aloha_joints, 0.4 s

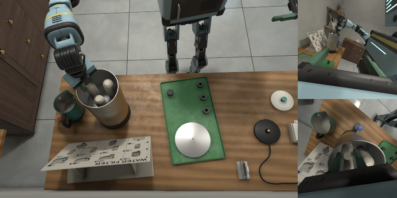R joints 134 71 -123 81 -80 93 151, 433 -554 326, 0 -1 -100, -58 81 0, 39. L joints 38 47 -1 123 -48 72 -30, 324 182 470, -7 -99 -9, -99 6 12, 110. Torso joints 512. Base. Camera 869 -332 1148, -37 1 -93, 18 98 -6
[0.670, 0.820, -0.013, 2.151, -0.841, 1.265, -0.523, 1.00, 2.334, 1.247, -2.140, 1.411, -1.398, 1.617, 2.634, 0.35, 0.512, 0.000, 0.000, 0.000]

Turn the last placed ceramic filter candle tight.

[0.669, 0.819, -0.015, 2.150, -0.843, 1.265, -0.523, 1.00, 2.333, 1.250, -2.141, 1.412, -1.399, 1.615, 2.645, 0.44, 0.512, 0.000, 0.000, -0.001]
